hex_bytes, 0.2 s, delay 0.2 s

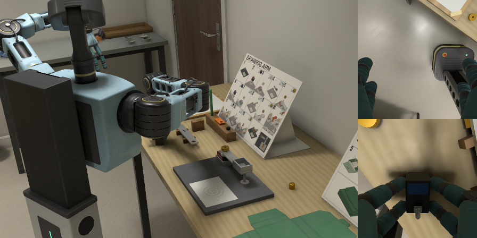R -136 793 1663, 0 100 0, 100 0 -8, 26, tips 19 -20 130, 19 22 131, -19 21 131, -19 -21 131. L -401 540 1832, 0 100 0, 77 0 -64, 112, tips 19 66 131, 19 -66 131, -19 -66 131, -19 66 131. Base. Camera 830, -3 40 91, 100 8 0

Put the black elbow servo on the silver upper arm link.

669986713806802720E6B800800800800800800800800800800800800800800800800800800000800800800800800800800800800800800800800800800
